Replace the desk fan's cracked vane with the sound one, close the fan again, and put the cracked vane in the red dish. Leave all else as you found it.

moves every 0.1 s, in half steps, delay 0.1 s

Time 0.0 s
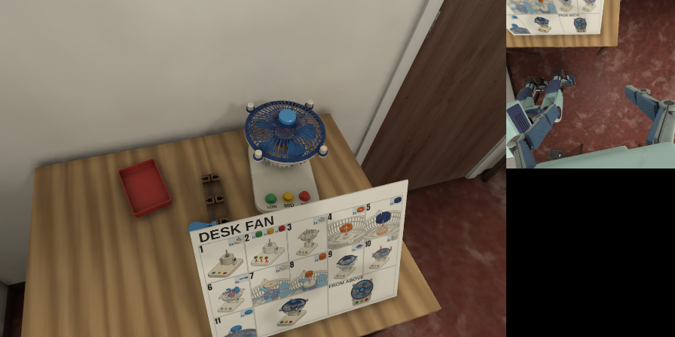C554 R596625258500600500586499551138e524532212

hold
R498500504
R489496522
R474492551
R451488584498500498500
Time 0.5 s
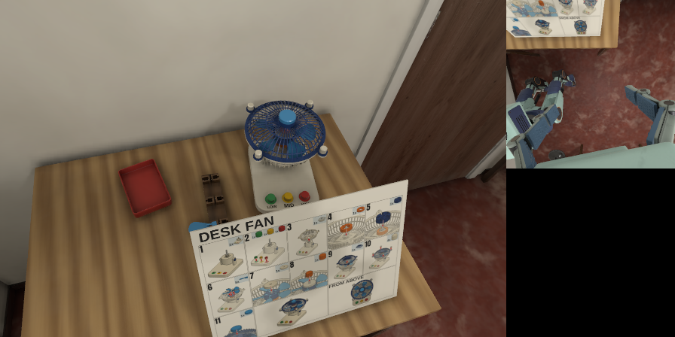C554 R593624263500600501586499551138e523533214

R426484610
R398480631498498498500
R365478644500498498500
R333478645
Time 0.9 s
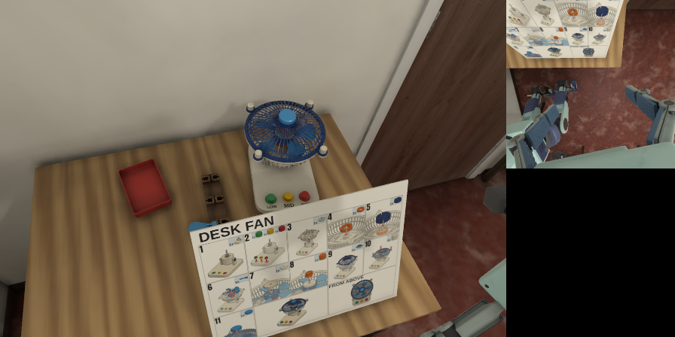C554 R571620291502600499586499552138e517535222

R301476638502500498500
R282478615
R265480590
R260482564
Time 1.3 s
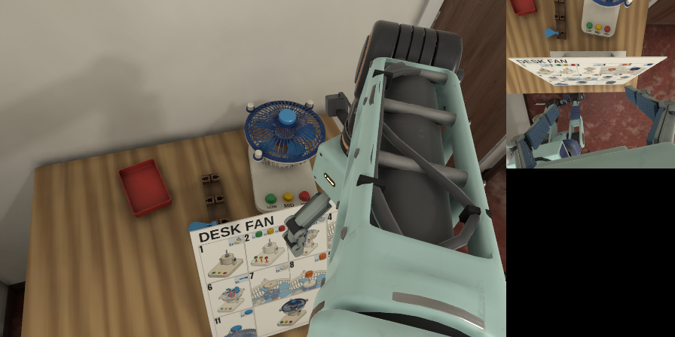C554 R524615317504600499586497552138e504540231

R267484536502500504500
R294486511502500506500
R324488494
R364492488e468508499
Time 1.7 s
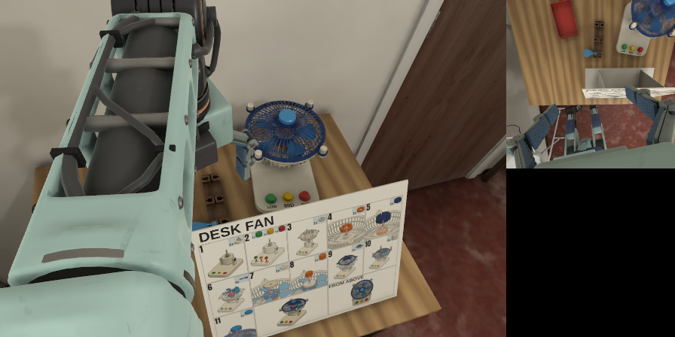C554 R477612321502600500586498552138e490544234

R406494485500500504500
R448496490
R482500497
R498500500
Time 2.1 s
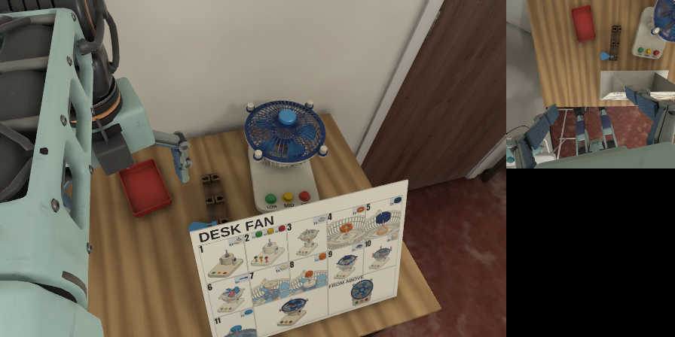C554 R463611319501600500586499552138e486545234

hold
hold
hold
hold
B500499499
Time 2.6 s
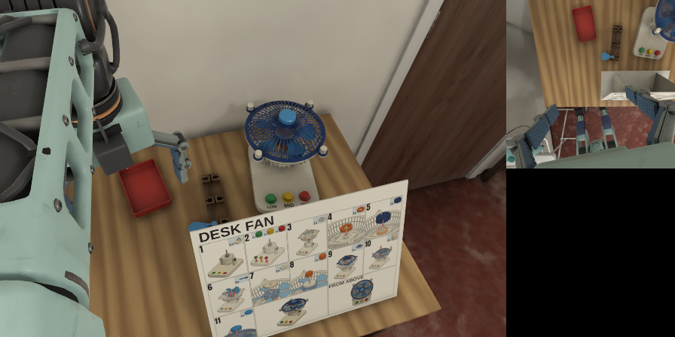C554 R463611319500600500586500552138e486545234

B502496497
B504492495
B506487492
B508483489
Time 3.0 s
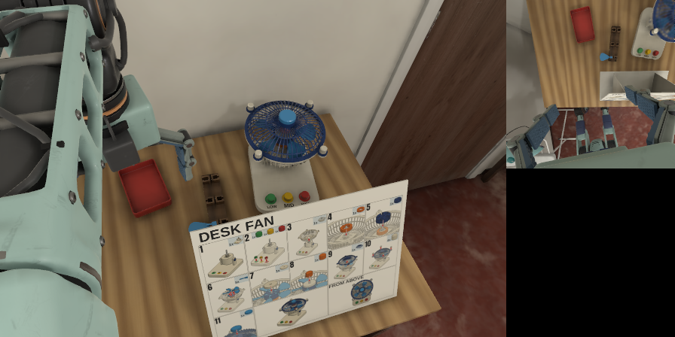C554 R466611322500600500586500551138e489545238

B510479486
B511476484
B512473483
B513470481
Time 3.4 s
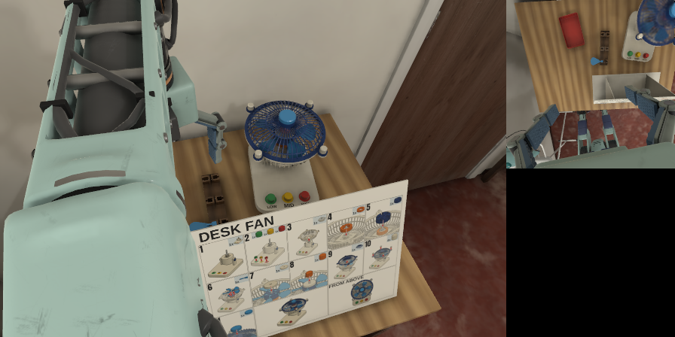C554 R479611332500600500588500547138e499545248

B515467479
B516465477
B516464476
B516462475
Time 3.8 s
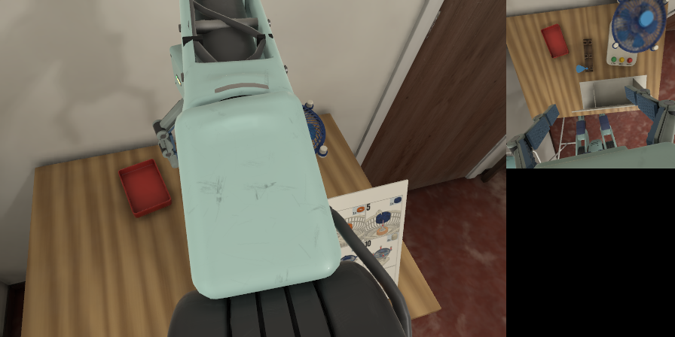C554 R498611347500600500591500541138e513545263

B516463476
B517463476
B517463476
B516465477
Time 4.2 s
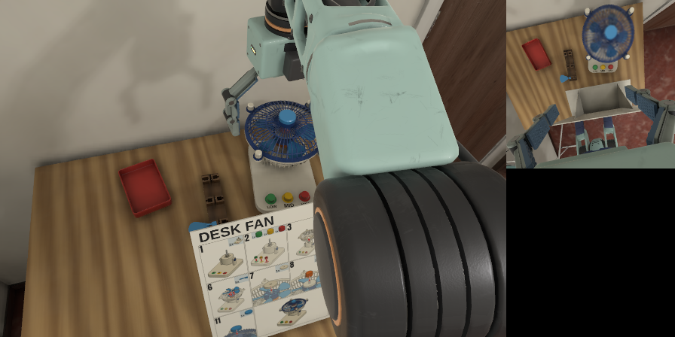C554 R522611363500600500594500534138e530545277

B515466478
B514468479
B513470481
B512473483
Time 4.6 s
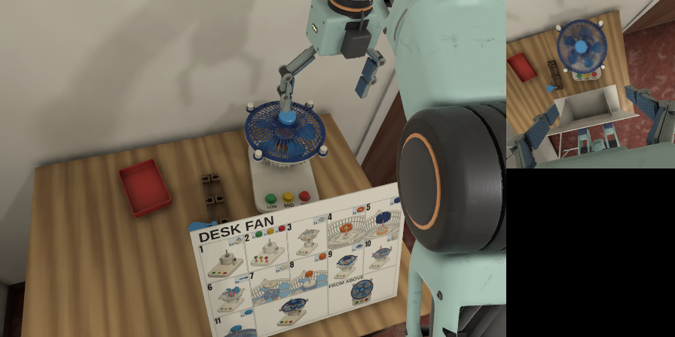C554 R544611375500600500596500527138e546545289

B511477485
B509480487
B507484489
B505489492
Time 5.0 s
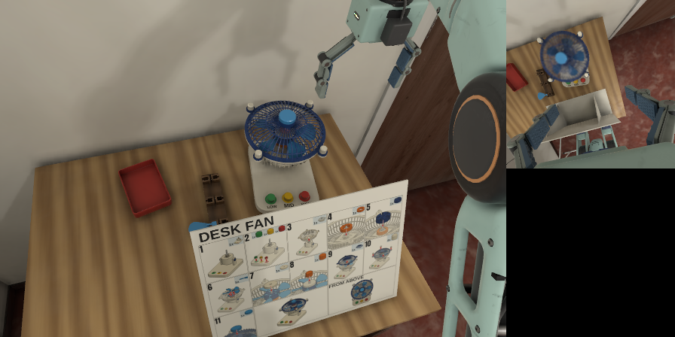C554 R559611383500600500597500523138e556545296

B504493495
hold
hold
hold
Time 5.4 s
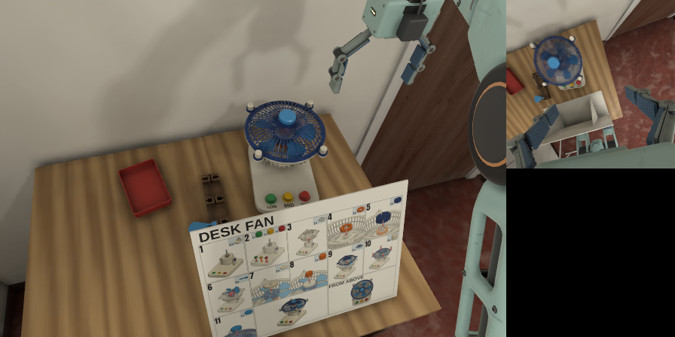C554 R563611385500600500598500522138e558545297

hold
hold
R500502500e500486500
Re500476500
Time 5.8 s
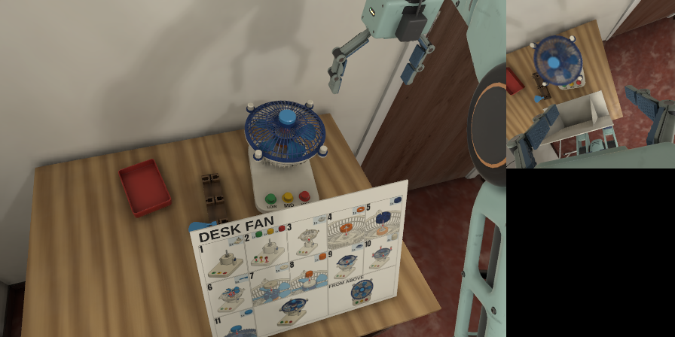C554 R562611384500600500598500522138e558544297

Re498470500
Re498468500
Re498464500
Re498464502
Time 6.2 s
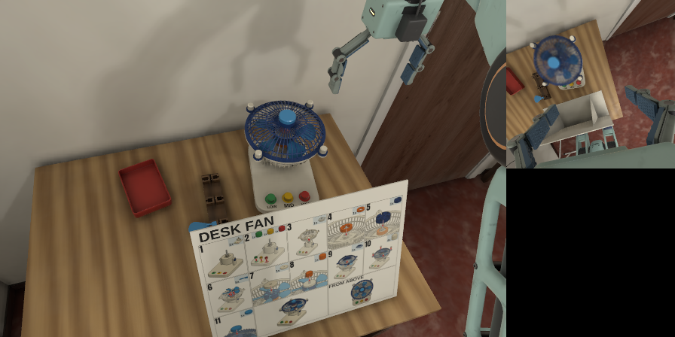C554 R562611384500600500598500522138e557537297

Re498464502
Re498464504
Re498464504
Re498466504
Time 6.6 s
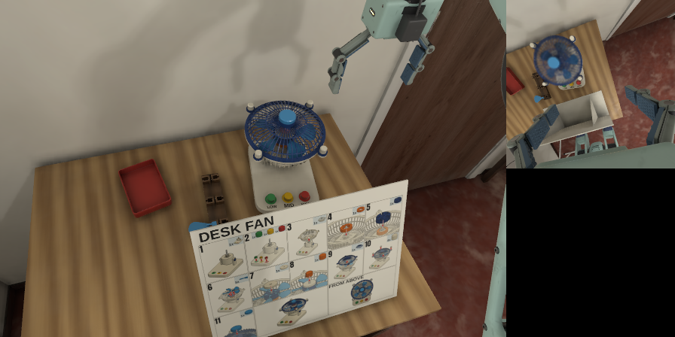C554 R563611384500600500598500522138e557529298

Re500470504
R500498500e500474504
Re498480502
hold
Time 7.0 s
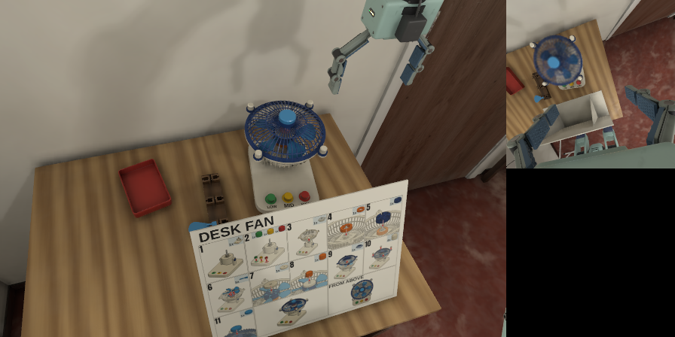C554 R563611384500600500598500522138e557523299

Re500492500
hold
hold
hold
